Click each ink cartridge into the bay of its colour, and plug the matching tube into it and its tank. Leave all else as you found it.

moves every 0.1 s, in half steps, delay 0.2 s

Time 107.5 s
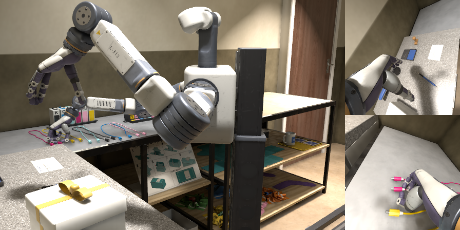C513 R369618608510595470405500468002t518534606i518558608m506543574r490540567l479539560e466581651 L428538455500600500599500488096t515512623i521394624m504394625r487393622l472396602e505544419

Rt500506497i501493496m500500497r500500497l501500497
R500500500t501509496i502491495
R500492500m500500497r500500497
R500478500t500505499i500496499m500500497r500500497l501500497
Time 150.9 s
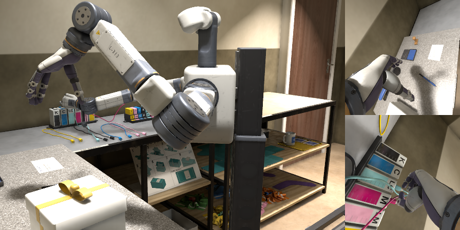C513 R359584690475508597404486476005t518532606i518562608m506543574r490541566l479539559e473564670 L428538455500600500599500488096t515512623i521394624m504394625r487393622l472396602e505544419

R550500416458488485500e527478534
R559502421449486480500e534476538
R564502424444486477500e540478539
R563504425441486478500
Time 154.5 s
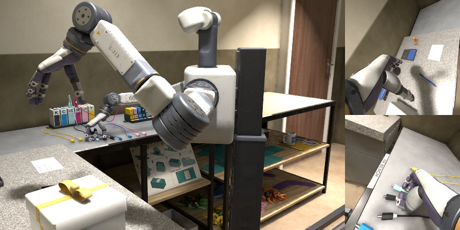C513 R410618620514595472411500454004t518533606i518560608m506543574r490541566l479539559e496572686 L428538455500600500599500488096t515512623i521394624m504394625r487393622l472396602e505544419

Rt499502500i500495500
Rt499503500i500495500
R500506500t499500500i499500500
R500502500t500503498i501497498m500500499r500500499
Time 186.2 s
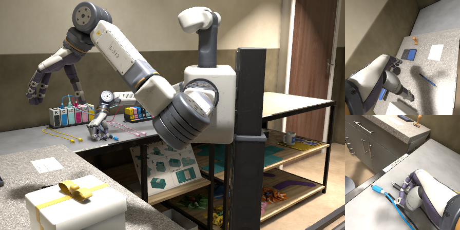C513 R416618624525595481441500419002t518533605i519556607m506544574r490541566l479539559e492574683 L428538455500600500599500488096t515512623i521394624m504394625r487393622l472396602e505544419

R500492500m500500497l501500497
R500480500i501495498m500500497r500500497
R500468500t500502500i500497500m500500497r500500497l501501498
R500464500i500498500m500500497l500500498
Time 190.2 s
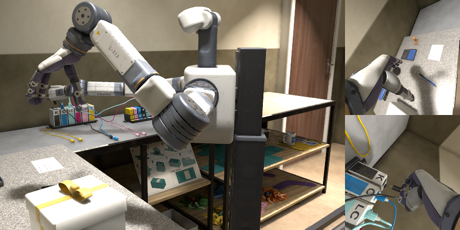C513 R340576682452529583414500450000t517538606i519553608m506545563r490543556l478542551e465561661 L428538455500600500599500488096t515512623i521394624m504394625r487393622l472396602e505544419

R501504498504498509500t502507497i502493496
R502508497506498517500e513524510
R503512499509500526500i501493496l500500499e513536505
R502512497511500529500
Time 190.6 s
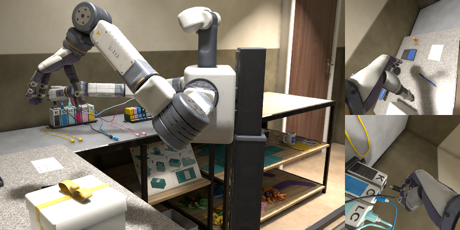C513 R340577682450524583414496449000t517538606i521553609m506545563r490543556l478542551e466564662 L428538455500600500599500488096t515512623i521394624m504394625r487393622l472396602e505544419

R502512497511500525500t502508496i500493495
R500508496508500518500t502509495i502491494
R501504498505502512500t502508496i502492495
Rt502507496i501493496
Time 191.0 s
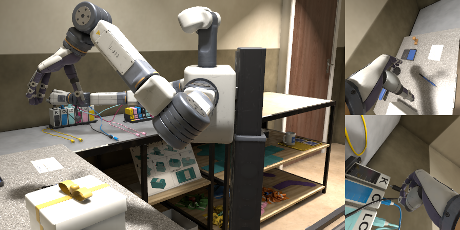C513 R340579681447509584416484448000t517538606i519553608m506545563r490543556l478542551e468572661 L428538455500600500599500488096t515512623i521394624m504394625r487393622l472396602e505544419

hold
R500500500
hold
hold
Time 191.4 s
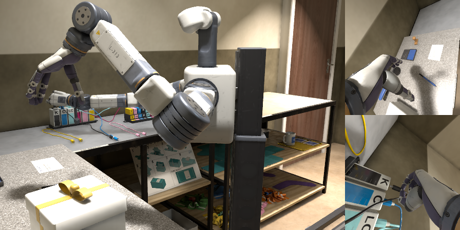C513 R340579681447507585416482449000t517538606i519553608m506545563r490543556l478542551e468573660 L428538455500600500599500488096t515512623i521394624m504394625r487393622l472396602e505544419

R500502500505500498500
R500506500513500498500
R500510500
R500512500
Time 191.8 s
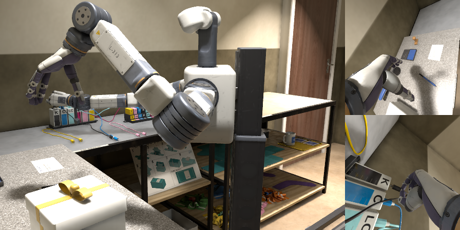C513 R340579682447504585416485448000t517538606i519553608m506545563r490543556l478542551e468574660 L428538455500600500599500488096t515512623i521394624m504394625r487393622l472396602e505544419

R500512500
R500512500
R499516502t502508496
R496518502t502509495i502491494
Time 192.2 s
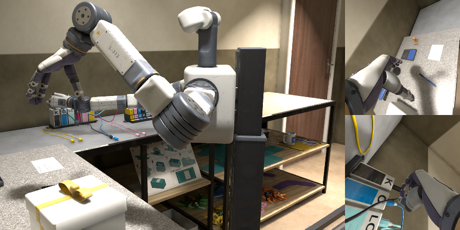C513 R340581681447502585416486448000t516538606i519553608m506545563r490543556l478542551e468575659 L428538455500600500599500488096t515512623i521394624m504394625r487393622l472396602e505544419

R496518502t503511495i502490494
Rt504512494i503489493
R501514503t504513493i503487492
Rt504515491i503486490
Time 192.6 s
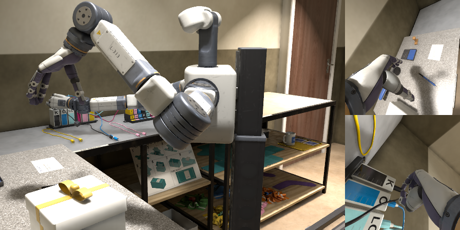C513 R340581681447502585416486448000t515538606i519553609m506545563r490543556l478542551e468575658 L428538454500600500599500488096t515512623i521394624m504394625r487393622l472396602e505544419

hold
Rt505516490i504484489
R500524504t506518489i504483488
R502534505i504482487
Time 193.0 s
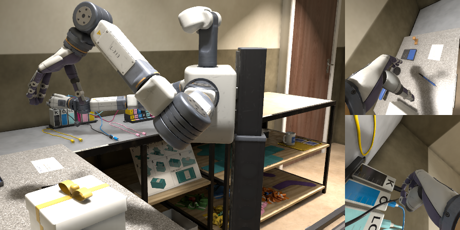C513 R340582681447502585416486448000t515539606i519553609m506545563r490543556l478542551e468575658 L428538454500600500599500488096t515512623i521394624m504394625r487393622l472396602e505544419

R504542505t506518488
R505550507
R502552508t506518488
hold
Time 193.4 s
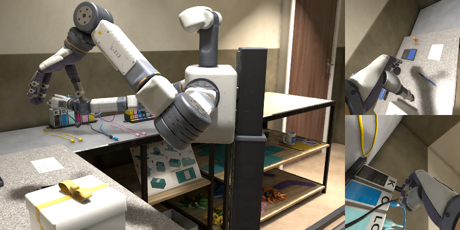C513 R341584681447502585416485448000t514540606i519554609m506545563r490543556l478542551e468576658 L429538454500600500599500488096t515512623i521394624m504394625r487393622l472396602e505544419

hold
hold
R500528504t506515490i504482488
R499514502t506514491i504484489
R500504500t505513492i503485490
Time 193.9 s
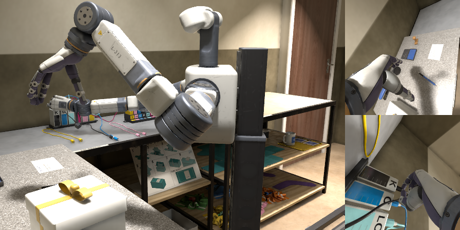C513 R341584681447502585416485448000t514540607i519554609m506545563r490543556l478542551e468577658 L429538454500600500599500488096t515512623i521394624m504394625r487393622l472396602e505544419

R500496500t505512492
R500494500i503486491
Rt504511493
Rt503508495i502490494
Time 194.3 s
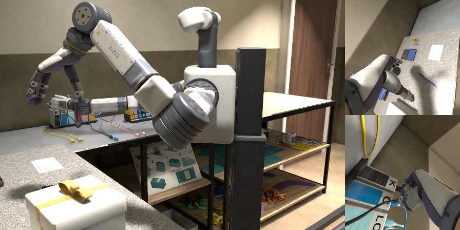C513 R341583681447503585416486448000t515539607i519554609m506545563r490543556l478542551e469576659 L428538455500600500599500488096t515512623i521394624m504394625r487393622l472396602e505544419

Rt503507496i502492495
Rt503508496
Rt502504497i501496496m500500502r500499502l500499501
R502502501t501497500i497504498m500499507r500499504l501498505
Rt500492500i496510498m500500508r500497507l500499506
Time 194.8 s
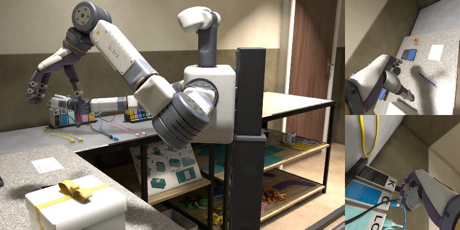C513 R341582681447502585416486448000t517538607i522553609m506545563r490543556l478542551e469576659 L428538455500600500599500488096t515512623i521394624m504394625r487393622l472396602e505544419

R501502498t501491501i498511499m500500506r500498508l501498507
R505502491m500500502
R510502483t500497499i499503500m500500502r500501503
R520500468497498498500m500499503r500500501l500500501
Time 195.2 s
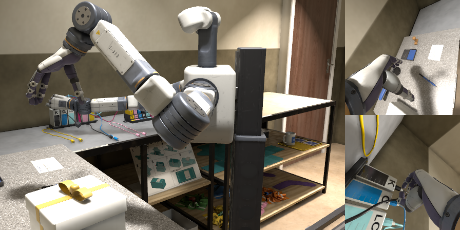C513 R341583681447503585416486448008t518531607i518563607m506544571r490540564l478539558e469576660 L428538455500600500599500488096t515512623i521394624m504394625r487393622l472396602e505544419

R532498452491496495500t500500499i500499501
R556498438480494486500m500500502e538492551
R579498430470492476500
R596498432460488468500
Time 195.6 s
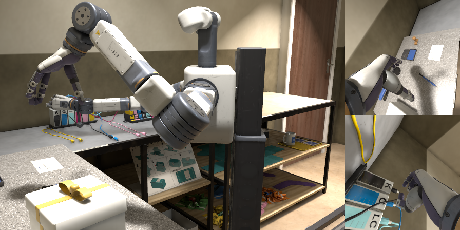C513 R347583673446508584416486447010t518529606i518565608m506543574r490540566l478539559e475577666 L428538455500600500599500488096t515512623i521394624m504394625r487393622l472396602e505544419

R605500436453486464500
R610500440451484461500
R607502441452484459500e547462547
R604508442452486459500e545462542
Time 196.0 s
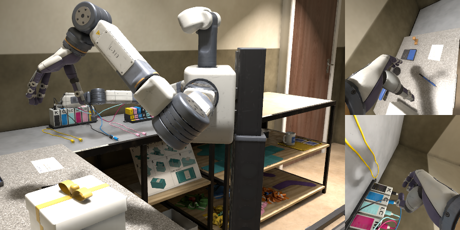C513 R368584658445544570419489443010t518529606i518564608m506544574r490540566l478539559e486571680 L428538455500600500599500488096t515512623i521394624m504394625r487393622l472396602e505544419

R606510443452488459500e541472533
R602516445453490457500e538482526
R601520444454488455500
R601526444454488455500
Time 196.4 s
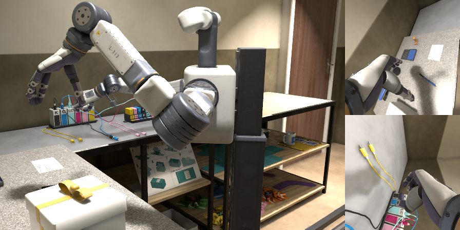C513 R391588644457579544422493437010t518529606i518564608m506544574r490540566l478539559e495565688 L428538455500600500599500488096t515512623i521394624m504394625r487393622l472396602e505544419

R600530446456490456500
R597534447457492455500
R591536448458492456500
R578540457460492457500
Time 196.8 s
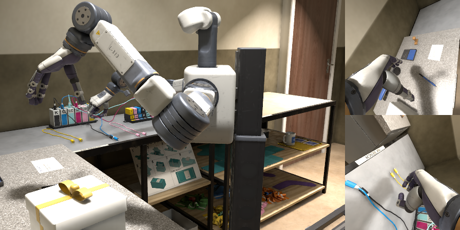C513 R414594631483598513426496432010t518529606i518564608m506544574r490540566l478539559e503565691 L428538455500600500599500488096t515512623i521394624m504394625r487393622l472396602e505544419

R560544467463494460500
R531542481470496467500
R510536494479496477500
R500520500
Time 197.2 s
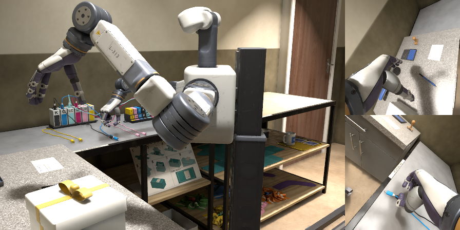C513 R431603622513598486430499429010t518529606i518564608m506544574r490540566l478539559e507569692 L428538455500600500599500488096t515512623i521394624m504394625r487393622l472396602e505544419

R499508502498500496500
hold
hold
R501512498t500499500i500501499
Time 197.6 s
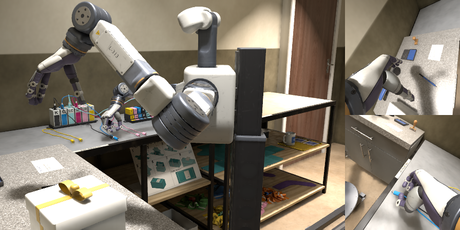C513 R432607621521596480431500428010t518529606i518564608m506544574r490540566l478539559e507570691 L428538455500600500599500488096t515512623i521394624m504394625r487393622l472396602e505544419

R505528496
R506538497
R504542498
R503534499500498500500
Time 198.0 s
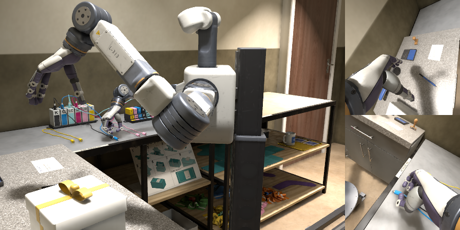C513 R432611621521596480431500428011t518529606i518565607m506544574r490540566l478539559e507572691 L428538455500600500599500488096t515512623i521394624m504394625r487393622l472396602e505544419

R501522498
R500510500500500500500
hold
R500500500
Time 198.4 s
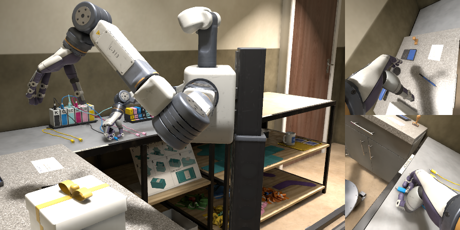C513 R433617620521596480431500427011t518529606i518565607m506544574r490540566l478539559e508574691 L428538455500600500599500488096t515512623i521394624m504394625r487393622l472396602e505544419

hold
hold
hold
hold
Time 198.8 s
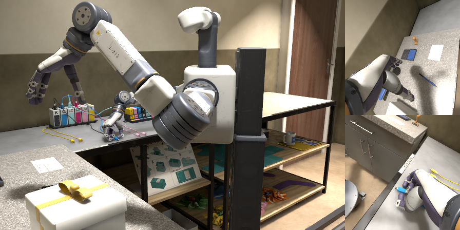C513 R433617621521596480431500428011t518529606i518565607m506544574r490540566l478539559e508574691 L428538455500600500599500488096t515512623i521394624m504394625r487393622l472396602e505544419

hold
hold
Rt500505500i500496500
hold
